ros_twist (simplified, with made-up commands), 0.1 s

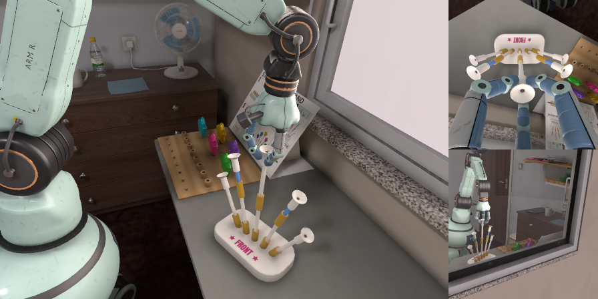R 304 -314 306, -2 6 -100, 62 78 3, 13, tips 0 -16 146, 11 7 146, -11 7 146. Base. Camera -148 -546 652, 66 51 -56, 62 -78 3

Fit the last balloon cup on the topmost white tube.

twist: {linear: {x: 0.000, y: 0.000, z: 0.000}, angular: {x: 0.00, y: 0.00, z: 0.00}}
gripper: {position: 0.019}
thumb: {thumb_x: 0.000, thumb_y: -0.025, thumb_z: 0.001}
index: {index_x: 0.019, index_y: 0.012, index_z: 0.001}
middle: {middle_x: -0.018, middle_y: 0.012, middle_z: 0.001}
cmd_vel: {linear: {x: 0.000, y: 0.000}, angular: {z: 0.00}}
